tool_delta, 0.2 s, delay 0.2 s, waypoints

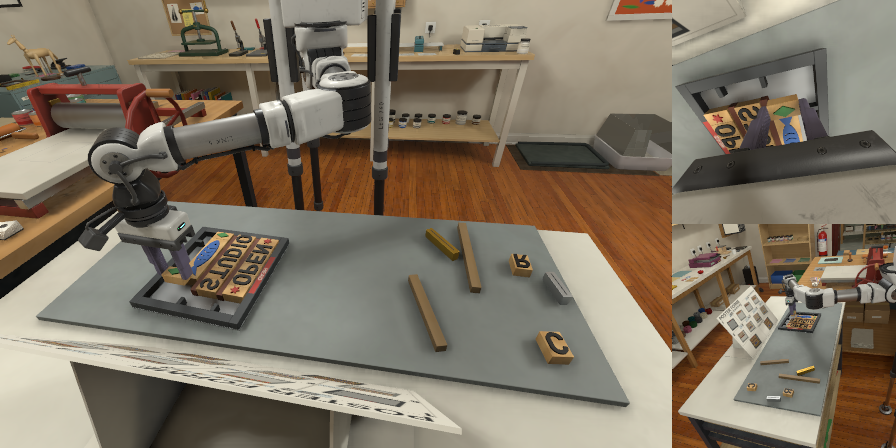R -315 398 421, -1 100 0, -97 -1 25, 41. Base. Camera 469, -2 59 81, 100 4 0

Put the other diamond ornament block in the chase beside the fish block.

R499496522500500500490 B500500500
